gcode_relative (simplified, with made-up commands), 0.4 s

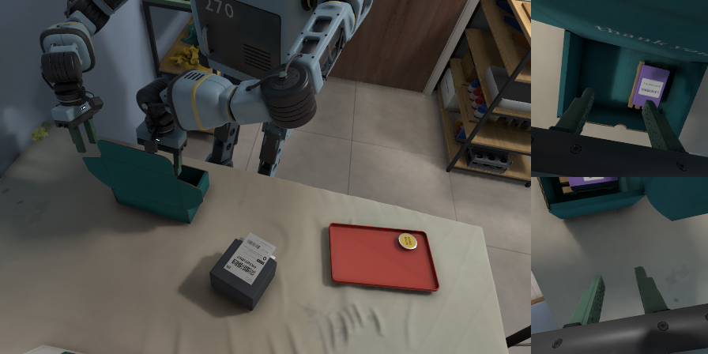R 484 -222 131, 20 19 -96, 94 25 25, 40. L 431 1 127, 13 2 -99, 23 -97 1, 62. Base. Camera 866 504 863, -58 -28 -77, -50 86 7

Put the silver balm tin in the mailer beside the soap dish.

T2 G91 G1 X-27.8 Y92.0 Z-0.2
